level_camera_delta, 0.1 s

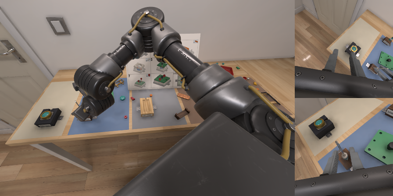R -300 421 302, -68 66 32, 42 0 91, 29. L -485 233 156, -39 73 56, 82 -1 58, 30. Base. Head -35 48. Camera 490, 0 75 66, 100 0 0

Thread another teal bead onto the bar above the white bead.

R508496496 L500500500 B500500500
